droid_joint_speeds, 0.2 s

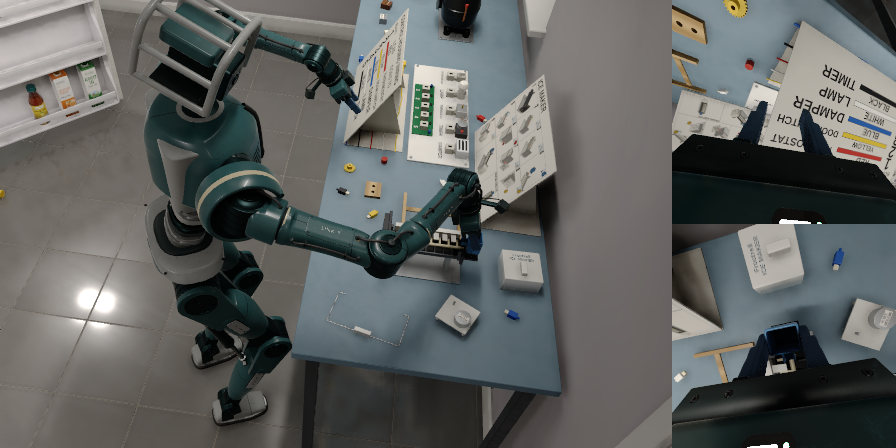R joints 75 36 -76 67 59 -80 -119, 639 -302 137, 31 -18 -93, -50 -87 0, 41. L joints 72 63 -78 111 58 -59 39, 539 260 173, 57 -14 -81, 26 97 2, 44. Torso joints 424. Base. Camera -149 -1064 1371, 29 58 -76, 92 -38 6

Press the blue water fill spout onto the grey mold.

[-0.04, -0.01, -0.01, -0.03, -0.02, 0.06, 0.00, 0.72, 0.00, 0.00, 0.00, 0.00, 0.00, 0.00, 0.00, 0.60, 0.000, 0.000, 0.000, 0.00]
